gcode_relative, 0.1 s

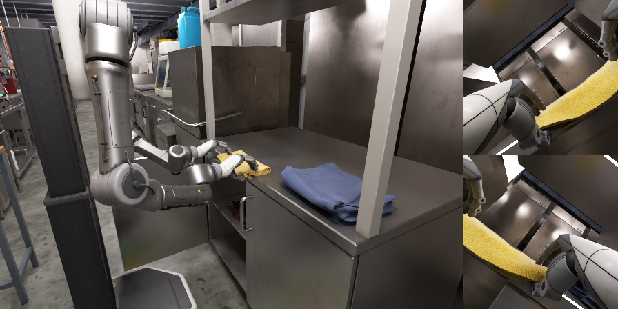R 515 -145 870, 78 3 -62, 62 3 78, 34, tips 14 24 134, 25 75 135, 7 74 135, -11 75 132. L 516 70 869, 79 -1 -62, -62 1 -79, 40, tips 13 -19 134, 25 -77 136, 6 -74 136, -11 -76 132. Base. Camera 19 -987 1280, 42 85 -32, 89 -45 -2

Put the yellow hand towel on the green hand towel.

T1 G91 G1 X-0.8 Y-0.2 Z1.5 A0.1 B-0.2 C0.1 S25.8
T1 M100 (thumb) 0.2 1.1 0.0
T1 M100 (index) 0.0 -1.6 0.0
T1 M100 (middle) 0.0 -1.6 0.0
T1 M100 (ring) 0.0 -1.9 0.0
T2 G91 G1 X-1.0 Y-0.2 Z1.0 A0.0 B0.0 C0.0 S30.1
T2 M100 (thumb) 0.2 -1.5 0.0
T2 M100 (index) 0.0 2.0 0.0
T2 M100 (middle) 0.0 1.9 0.0
T2 M100 (ring) 0.0 2.0 0.0
